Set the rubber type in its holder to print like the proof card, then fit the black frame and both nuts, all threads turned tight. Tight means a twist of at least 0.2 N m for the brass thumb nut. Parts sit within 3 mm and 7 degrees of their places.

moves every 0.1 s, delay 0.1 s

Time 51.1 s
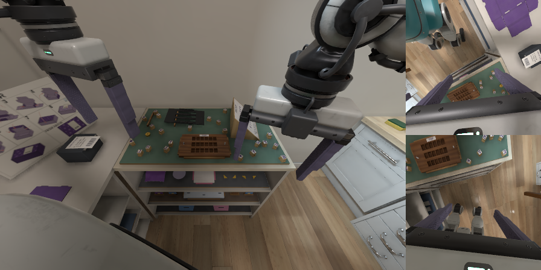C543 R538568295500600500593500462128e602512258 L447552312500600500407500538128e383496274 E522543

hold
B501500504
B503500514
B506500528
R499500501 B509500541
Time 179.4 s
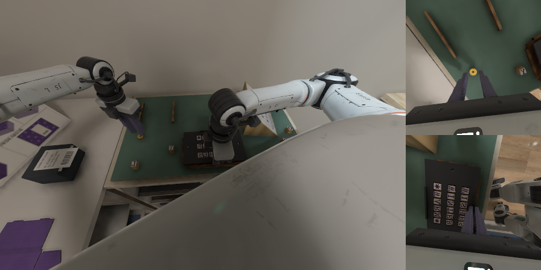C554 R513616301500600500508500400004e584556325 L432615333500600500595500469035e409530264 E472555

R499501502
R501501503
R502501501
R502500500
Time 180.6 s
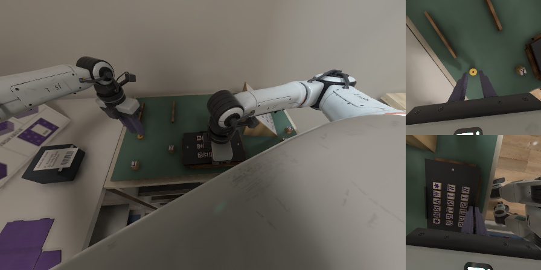C554 R513618301500600500508500400004e584557324 L432615333500600500595500469035e409530264 E472555

R500505500
R500504500
hold
hold
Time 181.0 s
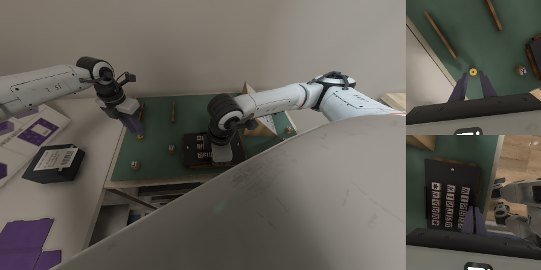C554 R513620302500600500507500400004e584558324 L432615333500600500595500469035e409530264 E472555

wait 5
L500501500500495500500
L500502500500491500500
L500503500500487500500
L500504501500485500500
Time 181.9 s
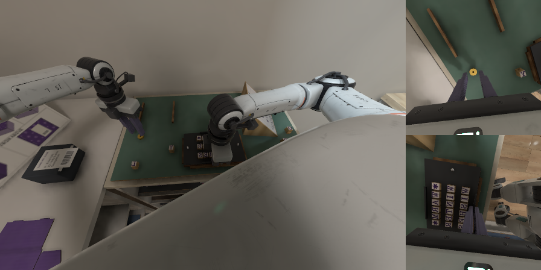C554 R513620302500600500507500400004e584558324 L432616333500600500597500476035e409531264 E472555

L500508501500488500500
L500511500500492500500
L500513500500496500500
L500513500e502503501
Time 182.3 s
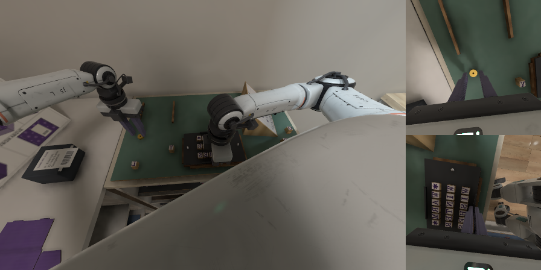C554 R513620302500600500507500400004e584558324 L432619333500600500600500494035e410532265 E472555

L499510500
R500501500500500500510 L500506500501500500480
R500501500500500500509 L500504500
hold
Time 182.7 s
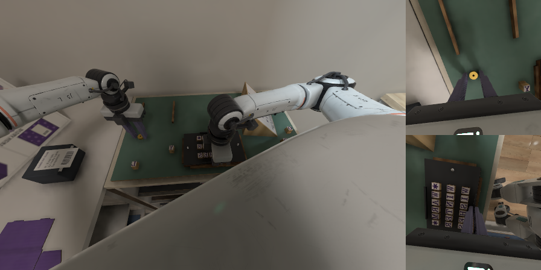C554 R513620302500600500507500400004e584558324 L432624333500600500600500495035e410534265 E472555

hold
hold
hold
R500500500 L501498500
R500494500 L502492499500499500500
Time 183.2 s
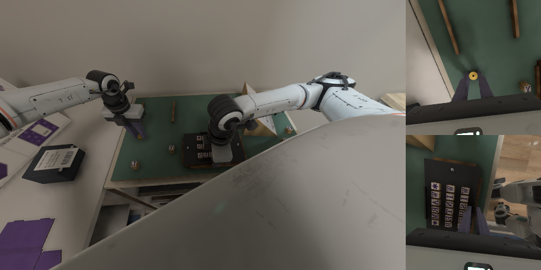C554 R513620301500600500508500400013e584558324 L432624333500600501600500495025e410534265 E472555

R502485502 L506484498500495500500
R507471509500498500500 L521477494499485500500
R514461519500495499500 L538475489499473500500
R526458531501492499500 L552483485500463500500
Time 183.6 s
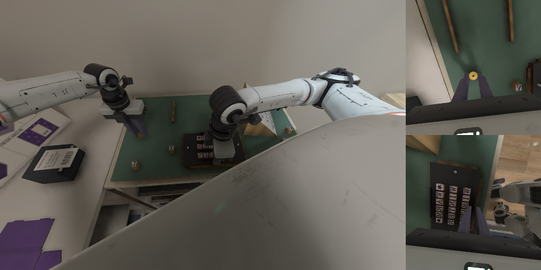C554 R514613303500600501509501400013e586554325 L437618332500600500600500506025e410530265 E472555

R536459541501489499522 L560494482500457500500e521480509
R544461544501487498500 L565499480499454500500e530481512
R549463545502487498500 L566500480499452500500
R552473545502486498500 L564501481500453499500
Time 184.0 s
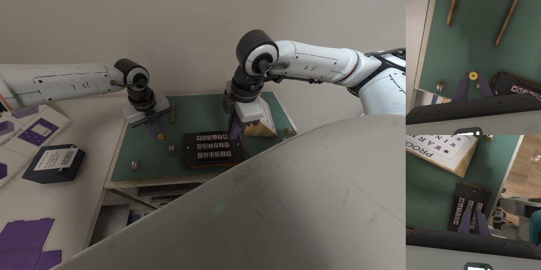C554 R529595320501600502524501403023e602542318 L462613325499600500578500562025e419521268 E472555

R554486545502485497500 L560501482500456499500
R554496547502485497500 L545501487500466499500
R553500549502485497500 L526503492499480500500
R551501550502485497500 L510503497499491499500
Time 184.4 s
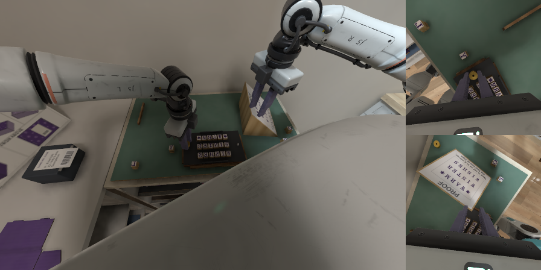C554 R552587340503600505544503410035e617535305 L487614317499600501527500596025e434517273 E472555

R547501554503485497500
R541507558503485497500
R535517562502485496500
R526529567502486496500e478510527
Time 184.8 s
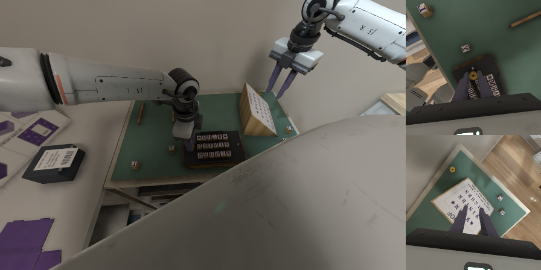C554 R573587363504600508563504422035e619534302 L490614317500600500519500598025e436518273 E472555

R516540570502486496500
R506543567503486496500 L500500500
R498545559503487496500
R495538545503490496500
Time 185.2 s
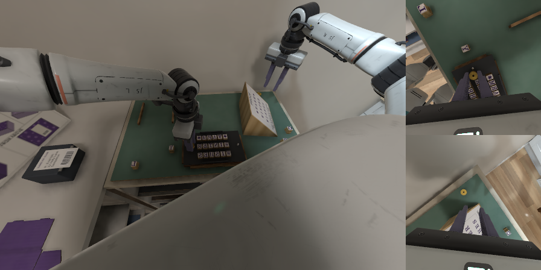C554 R582602392506599510578502437035e606540315 L490614316500600500519500598025e436518273 E472555

R495528528502494497500
R496516514
R497507506
R498502502501499499500
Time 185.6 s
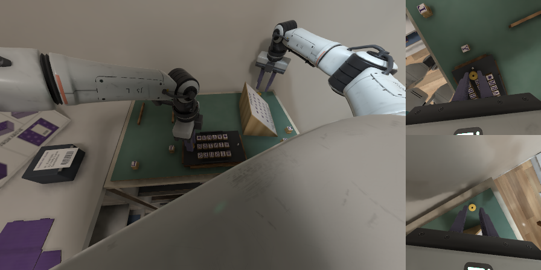C554 R581614405508599512583500445035e592545324 L490614316500600500519500598025e436518273 E472555

hold
hold
hold
hold
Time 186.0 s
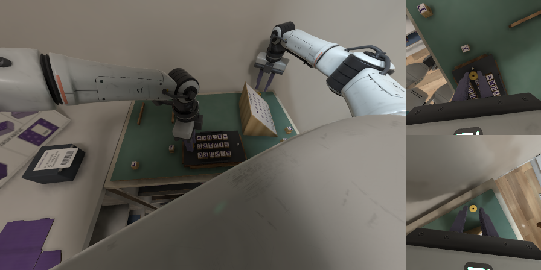C554 R580615406509599513584500446035e592545324 L490614316500600500519500598025e436518273 E472555

hold
R501506501
R501512501
R501517502
R501518503
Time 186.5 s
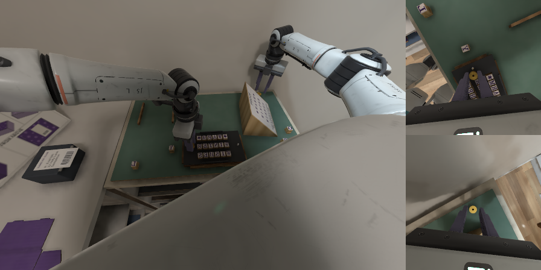C554 R581618406509599513584500446035e591546324 L490615316500600500519500598025e436518273 E472555

R501514502
R501508501500500500480
R500504500
hold
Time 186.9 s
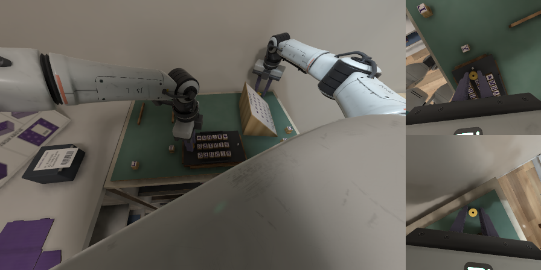C554 R581624407509599513584500446035e589548325 L490614316500600500519500598025e436518273 E472555

hold
hold
hold
R500498500
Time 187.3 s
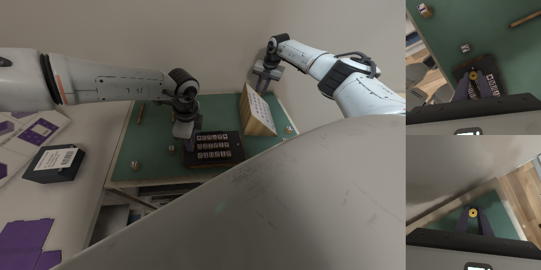C554 R581624407509599513584500446023e589548325 L490614316500600500519500598025e436518273 E472555

R500492500500500500491
R500483498
R501471490500498500500
R502461479500495501500
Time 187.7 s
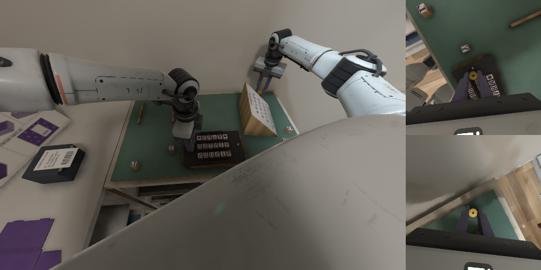C554 R581619406509599513584500446023e590547324 L490615316500600500519500598025e436518273 E472555

R503459464499492501500
R504461452499489501500
R504461442498487501500 L500500500501500501500
R504458433498485501500
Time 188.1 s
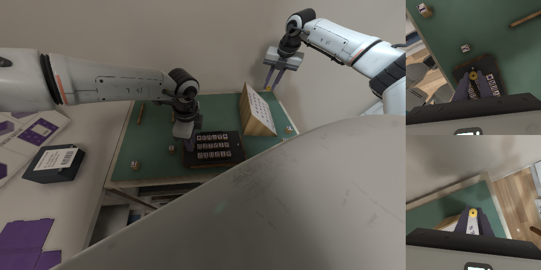C554 R582601389506599515591500458023e608540314 L490615316500600500519500598025e436518273 E472555

R502462428498484500500
R501473426498483500500 L500499500
R497485426498483501500
R490494427498484501500e520485449
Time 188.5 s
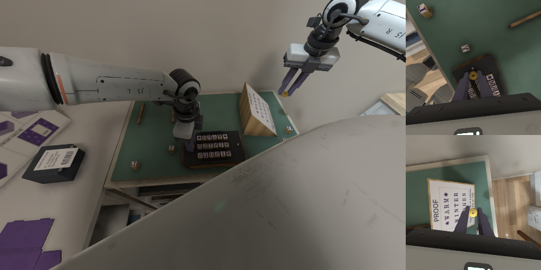C554 R583587358503599516598500481023e625530292 L490615316500600500519500598025e436517273 E472555

R475504435498484500500
R457513447498483500500
R443525462498483501500
R433537477499483501500
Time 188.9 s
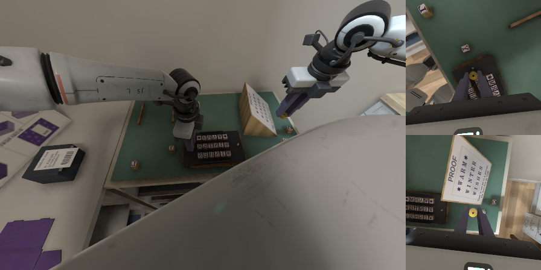C554 R570590332500599515600499506023e631526277 L490614317499600500519500598025e436517273 E472555

R431544487500484501500
R435545492501485501500
R449538495501488501500
R469527497500493501500
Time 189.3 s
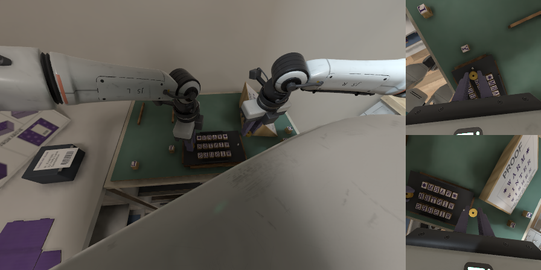C554 R541608326496599515596499529023e620536301 L490614316499600500519500598025e436517273 E472555

R486515499500497501500
R496506500
hold
hold
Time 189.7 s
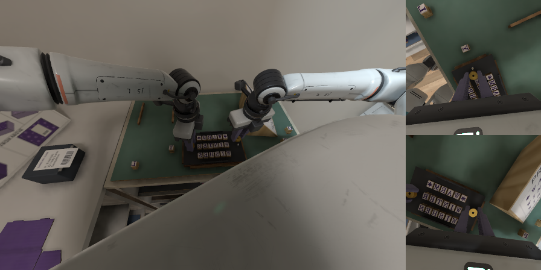C554 R536614326495599514594500533023e613542308 L490614316499600500519500598025e436517273 E472555

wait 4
R500500498
R501501496
R502502493
R503502492
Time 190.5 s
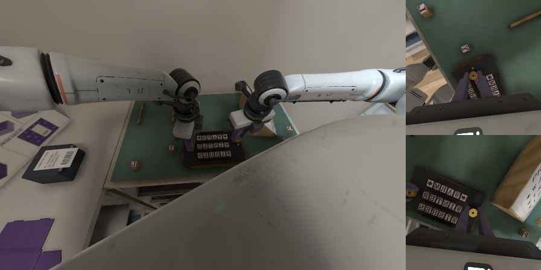C554 R536615325495599515594500533023e614542308 L490614316499600500519500598025e436517273 E472555

R502503494
R501505496
R500507498
R500507499
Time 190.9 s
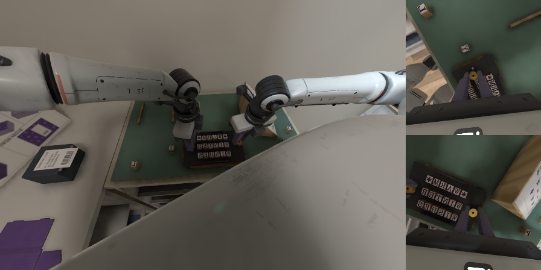C554 R537616322495599515594500533023e615542307 L490614316499600500519500598025e436517273 E472555

R500505500
R500503500
hold
hold
